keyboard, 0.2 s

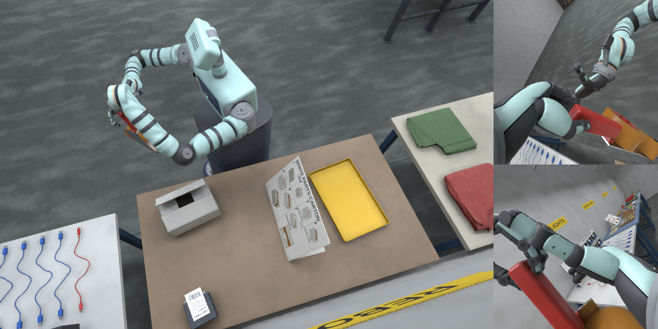R -546 992 677, 45 -1 -89, -89 -3 -45, 47, tips 100 -4 37, 19 58 106, 4 51 105. L -513 938 680, 0 100 0, 86 -1 -51, 16, tips 14 -24 104, 18 -53 105, 4 -52 104. Base. Camera 1480, -2 90 43, 100 2 0

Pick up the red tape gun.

R> x5 index 0 -3 0 L> x15 index 0 -1 1
